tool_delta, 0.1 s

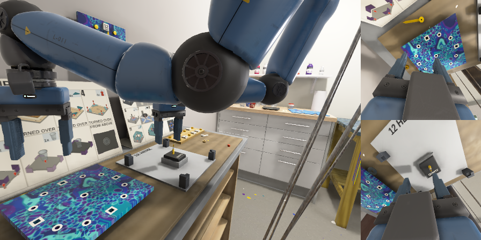R -31 173 525, -1 100 0, 81 0 59, 60. L -264 140 315, 0 100 0, 94 0 34, 70. Base. Camera 1136, 1 21 98, 100 -5 0

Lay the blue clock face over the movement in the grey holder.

R493455490499499538510 L464491518501499529500 B500500500
